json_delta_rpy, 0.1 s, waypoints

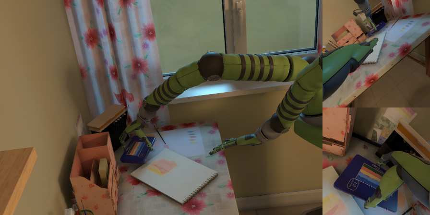R 503 -829 54, -3 4 -100, 47 -88 -5, 108, tips 15 -19 143, 23 103 144, 6 104 144. L 327 -377 62, 9 -16 -98, -49 85 -18, 31, tips 63 -122 85, 27 -162 112, 4 -174 119. Camera 1421 435 1125, -57 -66 -49, -70 70 -14

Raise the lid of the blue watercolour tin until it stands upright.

{"right": {"position": {"x": -27.7, "y": 71.0, "z": 0.0}, "rotation": {"roll": 0.3, "pitch": 0.3, "yaw": 0.1}, "grip": 0.79, "thumb": {"thumb_x": 1.3, "thumb_y": 20.7, "thumb_z": 3.9}, "index": {"index_x": -1.0, "index_y": -16.0, "index_z": 1.0}, "middle": {"middle_x": 0.0, "middle_y": -7.6, "middle_z": 0.0}}, "left": {"position": {"x": -0.6, "y": -98.9, "z": -60.0}, "rotation": {"roll": 0.0, "pitch": 0.2, "yaw": 0.8}, "grip": 0.27, "thumb": {"thumb_x": -0.2, "thumb_y": -0.1, "thumb_z": 0.0}, "index": {"index_x": -0.1, "index_y": 0.0, "index_z": 0.0}, "middle": {"middle_x": 0.0, "middle_y": 0.2, "middle_z": 0.5}}}
